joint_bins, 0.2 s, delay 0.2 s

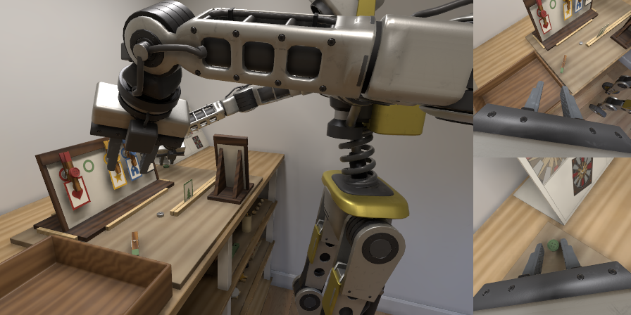R joints 70 27 -95 46 43 -66 -84, 634 -383 43, 33 -55 -77, -85 -52 0, 34. L joints 98 87 -93 100 114 -63 -58, 459 376 275, 43 -45 -78, -87 -44 -22, 34. Torso joints 484. Base. Camera 277 785 406, 5 -96 -27, -100 -6 2

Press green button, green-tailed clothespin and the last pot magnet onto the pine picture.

127 127 128 125 128 130 127 78 128 128 128 128 128 128 128 79 128 128 128 128
